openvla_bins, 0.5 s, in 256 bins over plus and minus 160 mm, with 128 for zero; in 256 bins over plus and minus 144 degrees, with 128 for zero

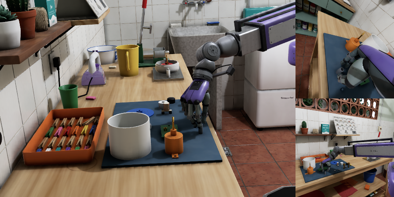R 170 75 1205, 12 95 27, -61 29 -74, 26, tips 15 27 122, 24 68 123, 7 68 123, -9 31 79, -18 32 71. Base. Camera 513, -6 -95 -32

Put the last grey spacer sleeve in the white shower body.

129 133 129 128 128 128 67 128 129 128 128 126 128 128 126 128 128 128 128 128 128 128 128 128 128
